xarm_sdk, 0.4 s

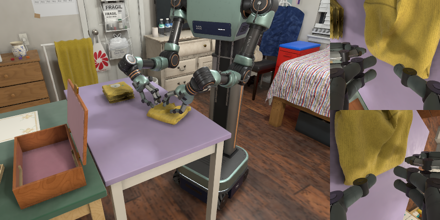R 515 -52 76, -4 69 -72, -8 72 69, 26, tips 0 -22 145, 12 21 146, -12 21 147. L 504 36 77, 12 -69 -71, -8 71 -70, 26, tips 0 22 145, 12 -21 147, -12 -21 147. Base. Camera 1228 676 563, -65 -60 -46, -67 74 -3
right.set_servo_cartesian([515.4, -52.5, 76.1, 136.3, 1.4, -174.8])
right.set_gripper_position(175)
right.move_thumb(0.0, -22.0, 145.2)
right.move_index(11.5, 21.2, 146.5)
right.move_middle(-11.5, 21.1, 146.5)
left.set_servo_cartesian([503.7, 35.5, 77.0, -135.4, 1.5, -171.9])
left.set_gripper_position(173)
left.move_thumb(0.0, 22.1, 145.4)
left.move_index(11.5, -20.9, 146.6)
left.move_middle(-11.5, -20.6, 146.9)
base.move(0.0, 0.0, 0.0)

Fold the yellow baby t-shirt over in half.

right.set_servo_cartesian([477.0, -70.5, 84.9, 136.2, 0.6, -173.9])
right.set_gripper_position(249)
right.move_thumb(0.0, -28.1, 145.2)
right.move_index(11.5, 26.7, 146.5)
right.move_middle(-11.5, 26.7, 146.5)
left.set_servo_cartesian([461.8, 50.2, 85.6, -135.6, 0.6, -172.7])
left.set_gripper_position(243)
left.move_thumb(0.0, 27.2, 145.4)
left.move_index(11.5, -26.9, 146.7)
left.move_middle(-11.5, -26.9, 146.9)
